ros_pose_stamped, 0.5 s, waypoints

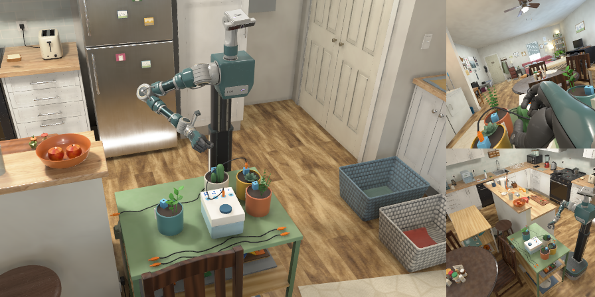R 384 -204 239, 58 69 -43, 82 -45 37, 11, tips 17 28 107, 17 66 108, 7 43 74, -10 40 66, -22 39 60. Base. Camera 2091 -749 1374, -80 28 -54, 32 95 2
pose: {position: {x: 0.3836, y: -0.2043, z: 0.2393}, orientation: {x: -0.675, y: -0.511, z: -0.518, w: 0.121}}
gripper: {position: 0.0112}
thumb: {thumb_x: 0.0171, thumb_y: 0.0282, thumb_z: 0.1066}
index: {index_x: 0.0175, index_y: 0.0656, index_z: 0.1076}
middle: {middle_x: 0.0066, middle_y: 0.0432, middle_z: 0.0736}
ring: {ring_x: -0.0100, ring_y: 0.0402, ring_z: 0.0662}
little: {little_x: -0.0215, little_y: 0.0393, little_z: 0.0596}
base: {forward: 0.0000, left: 0.0000, turn_left: 0.000}

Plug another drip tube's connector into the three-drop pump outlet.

pose: {position: {x: 0.3503, y: -0.2546, z: 0.2183}, orientation: {x: -0.670, y: -0.626, z: -0.377, w: 0.129}}
gripper: {position: 0.0118}
thumb: {thumb_x: 0.0170, thumb_y: 0.0282, thumb_z: 0.1066}
index: {index_x: 0.0170, index_y: 0.0665, index_z: 0.1081}
middle: {middle_x: 0.0066, middle_y: 0.0432, middle_z: 0.0737}
ring: {ring_x: -0.0102, ring_y: 0.0406, ring_z: 0.0655}
little: {little_x: -0.0214, little_y: 0.0387, little_z: 0.0599}
base: {forward: 0.0000, left: 0.0002, turn_left: 0.000}
